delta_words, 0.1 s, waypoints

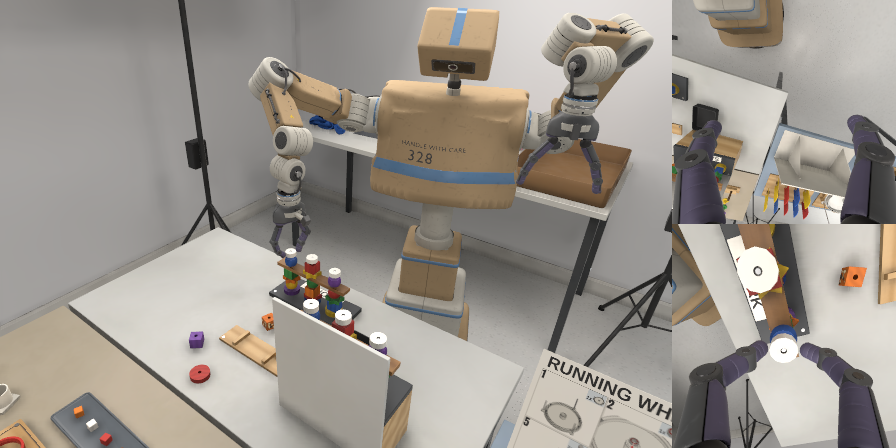R -114 677 1051, 0 100 0, -80 0 -59, 32, tips 0 -25 146, 0 24 146. L 470 392 880, -1 100 -3, 96 0 -28, 126, tips 0 75 146, 0 -74 147. Base. Camera 1630, 1 49 87, 100 -1 0

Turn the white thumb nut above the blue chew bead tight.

R near 1 cw 1 close 11t500505500i500491500 L right 0 tipaway 0 B500501500
